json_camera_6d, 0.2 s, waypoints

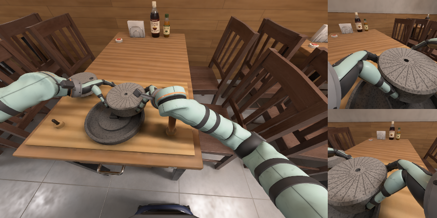R -90 -39 454, -69 34 64, 19 -77 61, 81, tips 11 -18 100, 18 90 104, 3 90 105. L -206 -54 465, 69 53 48, -17 77 -61, 81, tips 12 16 101, 17 -92 103, 4 -90 105. Base. Head 0 31. Camera 441, 0 -62 -78
{"right": {"position": [-0.090, -0.039, 0.454], "rotation": [-0.700, -0.543, -0.464, 0.192, -0.769, 0.609], "gripper": 0.081, "thumb": [0.011, -0.018, 0.100], "index": [0.018, 0.090, 0.104], "middle": [0.003, 0.090, 0.105]}, "left": {"position": [-0.206, -0.054, 0.465], "rotation": [0.701, -0.340, -0.627, -0.170, 0.774, -0.610], "gripper": 0.081, "thumb": [0.012, 0.016, 0.101], "index": [0.017, -0.092, 0.103], "middle": [0.004, -0.090, 0.105]}, "base": [0.000, 0.000, 0.000], "head": [0.001, 0.543]}

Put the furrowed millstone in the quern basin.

{"right": {"position": [-0.128, -0.022, 0.439], "rotation": [-0.689, -0.565, -0.453, 0.226, -0.762, 0.607], "gripper": 0.080, "thumb": [0.032, 0.015, 0.106], "index": [0.023, 0.066, 0.109], "middle": [0.003, 0.090, 0.105]}, "left": {"position": [-0.225, -0.039, 0.452], "rotation": [0.685, -0.312, -0.658, -0.230, 0.765, -0.602], "gripper": 0.079, "thumb": [0.032, -0.015, 0.106], "index": [0.023, -0.063, 0.109], "middle": [0.004, -0.090, 0.105]}, "base": [0.000, 0.000, 0.001], "head": [0.002, 0.543]}
